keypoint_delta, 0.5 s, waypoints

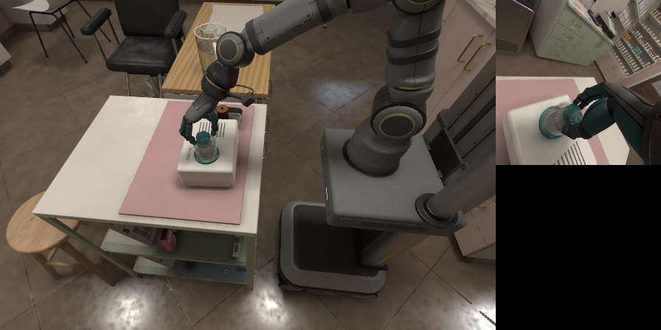R -115 453 427, 0 100 2, -90 1 -43, 40, tips 13 13 105, 20 65 106, 5 66 106. Base. Camera 619, -1 80 60, 100 1 0

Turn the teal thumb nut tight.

R499499501440501535559499458t500499500i500501500m500500500 B500500500
